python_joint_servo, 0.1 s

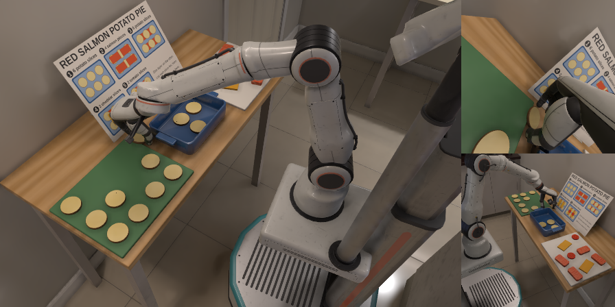R joints -13 12 109 -53 39 39, 660 62 30, -2 -21 -98, 99 -13 1, 38, tips 21 25 176, 21 108 178, 9 62 105, -14 57 94, -30 56 85. Torso joints 391. Base. Camera 97 678 909, 23 -59 -77, -92 -39 3
arm.servo_j([-0.235, 0.210, 1.907, -0.929, 0.673, 0.674])
arm.gripper.move(0.038)
arm.move_thumb(0.021, 0.025, 0.176)
arm.move_index(0.021, 0.108, 0.178)
arm.move_middle(0.009, 0.062, 0.105)
arm.move_ring(-0.014, 0.057, 0.094)
arm.move_little(-0.030, 0.056, 0.085)
torso.move(0.391)
base.move(0.000, 0.000, 0.000)

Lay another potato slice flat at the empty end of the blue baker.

arm.servo_j([-0.234, 0.216, 1.912, -0.938, 0.662, 0.691])
arm.gripper.move(0.039)
arm.move_thumb(0.021, 0.025, 0.177)
